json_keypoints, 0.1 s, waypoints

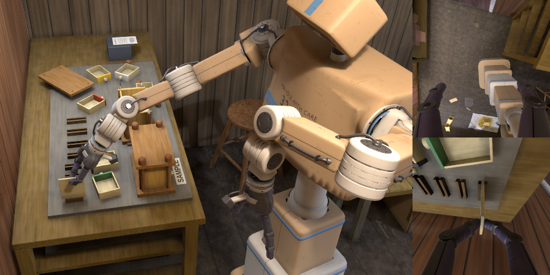R 643 -382 117, 53 -22 -82, 25 96 -9, 0, tips 0 -7 146, 0 9 146. L 360 196 322, 0 0 -100, 0 -100 0, 126, tips 0 75 146, 0 -74 147. Base. Camera 862 834 1205, -39 -69 -61, -88 46 4
{"right": {"points": [579.3, -356.5, 215.5, 640.7, -392.0, 118.3, 645.7, -372.7, 116.4], "thumb": [0.0, -7.4, 145.6], "index": [0.0, 8.9, 146.2]}, "left": {"points": [360.2, 196.0, 442.0, 359.9, 123.0, 322.0, 359.9, 269.1, 322.0], "thumb": [0.0, 74.6, 146.0], "index": [0.0, -74.1, 146.5]}, "base": [0.0, 0.0, 0.000]}

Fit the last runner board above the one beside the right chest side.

{"right": {"points": [578.6, -356.8, 246.7, 639.9, -392.4, 149.4, 644.9, -373.2, 147.5], "thumb": [0.0, 8.1, 138.0], "index": [0.0, -13.1, 135.3]}, "left": {"points": [359.4, 195.7, 442.2, 359.4, 122.6, 322.2, 359.3, 268.7, 322.1]}, "base": [0.2, 1.0, 0.000]}
